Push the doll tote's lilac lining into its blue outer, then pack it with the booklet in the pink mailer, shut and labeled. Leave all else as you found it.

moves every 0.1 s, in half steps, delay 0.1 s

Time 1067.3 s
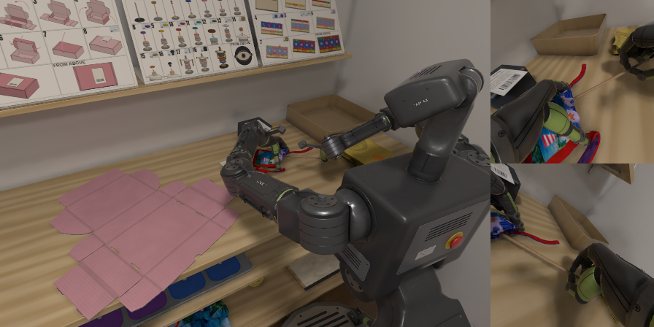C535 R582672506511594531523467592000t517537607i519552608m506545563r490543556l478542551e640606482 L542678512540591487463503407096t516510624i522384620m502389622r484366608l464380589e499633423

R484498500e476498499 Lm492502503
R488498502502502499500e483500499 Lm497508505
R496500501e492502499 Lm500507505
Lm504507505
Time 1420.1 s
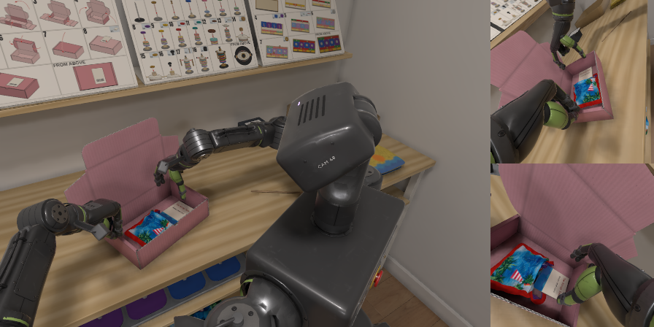C535 R447646430493600505421492560083t515497624i524596625m507596625r490540566l479539559e531615459 L422652386505598517471518406000t514460623i522452625m504449625r487449621l473447609e424618283

R507404486519500523500
R507412486518500521500
R504432489513500518500 Li500498500
R503456495507500512500 L503498500
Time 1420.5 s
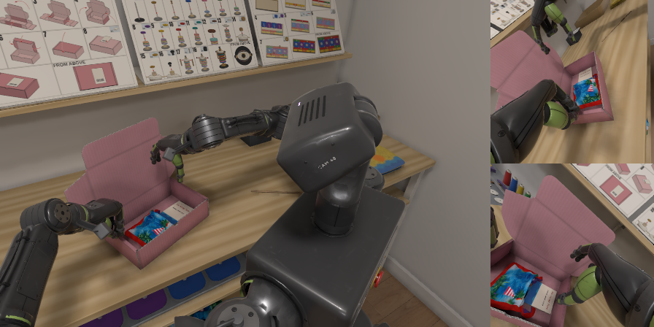C535 R448629428479596516423473558083t515497624i524596625m507596625r490540566l479539559e531607458 L422652386505598517471518406000t514460623i522452625m504449625r487449621l473447609e424618283

R503478497504500505500
hold
hold
Li500498500
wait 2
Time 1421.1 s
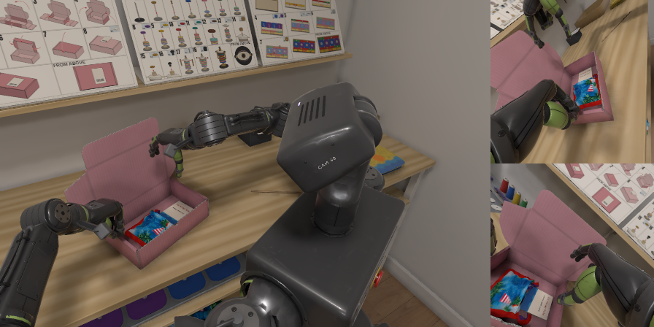C535 R447625427476595519424469558083t515497624i524596625m507596625r490540566l479539559e530605458 L422652386505598517471518406000t514460623i522452625m504449625r487449621l473447609e424618283

R498484501503500503500t500512500i500488500m500488500 L504500502498504501500
R493468501504500505500 L504502505497510503500
R487446500505500509500t500511500i500489500m500488500 L505506506494518502500
R482428500507500512500t500510500i500488500m500488500e490462488 L506512508490524503500
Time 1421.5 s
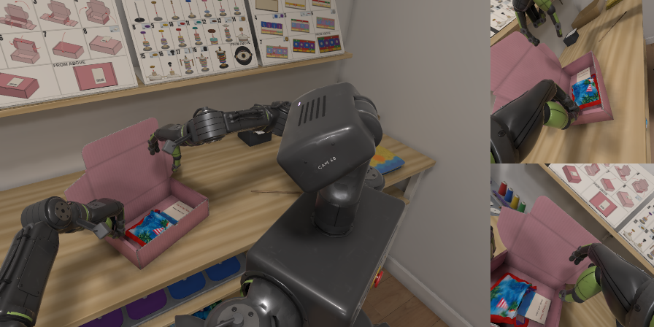C535 R445619428472594521426465557060t515509625i524584625m507584625r490540566l479539559e529602457 L423653387505599514463515408000t514460623i521452625m504449625r487449621l473447609e423618286

R477418501509500511500t500510500i500488500m500488500 L508514509491526505500
R474418501509500511500t500510500i500495500m500494500 L509514508491524505500
R465428508507500512500t500499500i500499500 L507516505493516504500i501498500
R454444517507500512500t500509498i499493499m500493498r500500499l500500499 L503516503497508503500t501498499
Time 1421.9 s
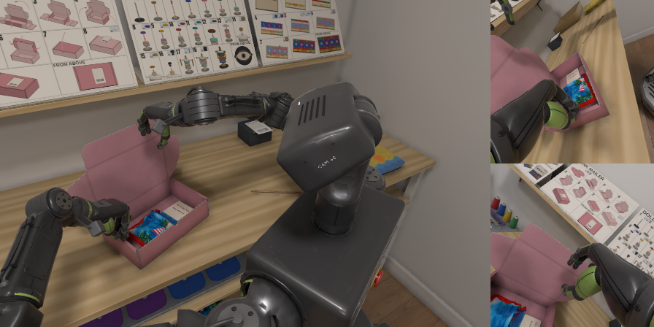C535 R438602429465590527429456555040t515518625i524574626m507574626r490540566l479539559e526594453 L424657388504600507448508415000t514460623i522452625m504449625r487449621l473447609e423619293

R444466526506500508500t500503500i500497500m500498500r500500501l501500500 L501516502498504501500
R439486533505500506500t500511498i499495499m500495499r500500499e480498485 L503514500i500497500
R449506530t500499501i500502501m500502501r500500501l500500501 L503510500
R467520520501500504500i500502500 L502512499
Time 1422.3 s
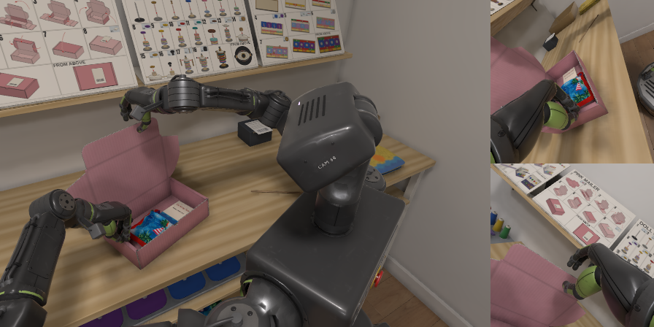C535 R426598435461587530431451553028t515526624i523569625m507569625r490540566l479539559e521593450 L424659388504600507447508416000t514461623i522452625m505450624r487449621l473447609e423620294

R485534510 Lt501497499
R495538504
R501530502 Lt503482493i499506497m500503500
R503518500 Lt505467483i498515492m500507497
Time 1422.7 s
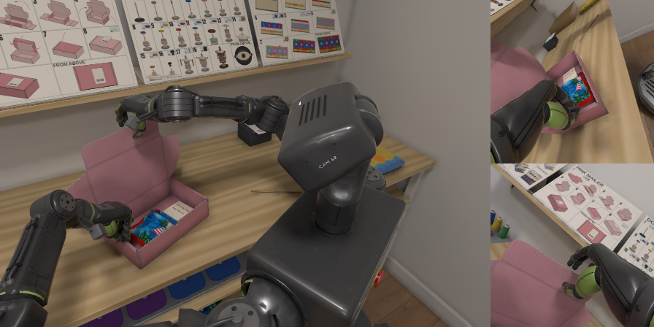C535 R423606436460587530431450553034t515522625i523572625m507571625r490540566l478539560e521598451 L424659389504600507447508416000t514460623i521452625m505451623r487449621l473447609e423620294

R503508500 Lt507460476i497522487m500509495r500505500l500502500
Lt507462477m501508496l500504500
Lt508463477i498523487
Lt508465478
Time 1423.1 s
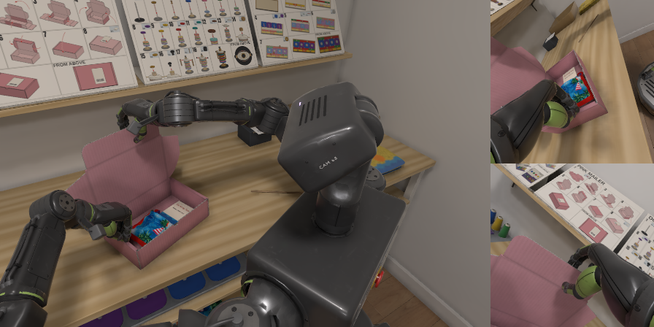C535 R423607436460586530431450553034t515522625i523572625m507571625r490540566l478539560e521599451 L424659388504600507447508416000t512454621i521453624m504451623r487453622l473450609e423620294

Lt507467480i497522488
Lt508466479i497520489r500496500l500496500
Lm499510495
R501496502 Lt507465478
Li496524487r500502500l499503500
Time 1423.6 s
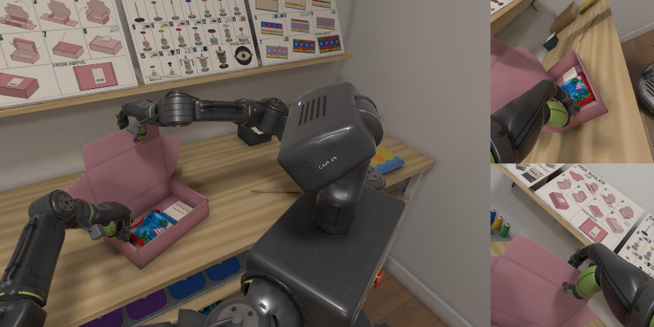C535 R423607436460587530431450553034t515522625i523572625m507571625r490540566l478539560e521599451 L424659388504600507447508416000t514453621i522452625m506450624r487451621l473448609e423620294

Lt508467479
Li497520489r501499500l500499500
Lt505479489i498513493m501506498
Rt500507500i500496501m500495500 Lt508467478i496522487m501510495r500501500l500499500
